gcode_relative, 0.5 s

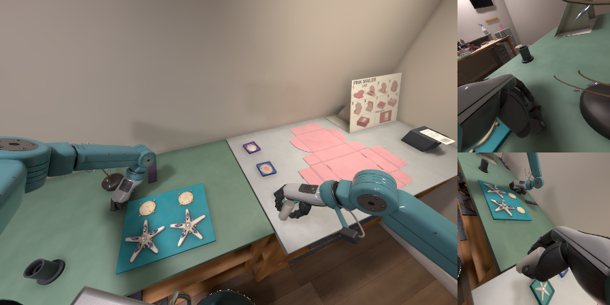R 394 -120 120, -4 9 -100, 50 86 5, 21, tips 15 27 124, 21 64 125, 4 62 125. L 383 480 3, 2 38 -93, 100 -5 0, 13, tips 18 -27 107, 17 -66 108, 6 -43 74. Base. Head 10 44. Camera 155 14 570, 71 13 -70, 18 -98 0

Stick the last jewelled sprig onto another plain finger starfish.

T1 G91 G1 X0.0 Y0.0 Z0.0 A0.0 B0.0 C0.0 S5.9
T2 G91 G1 X-0.2 Y-0.2 Z-5.6 A0.0 B0.0 C0.0 S12.9
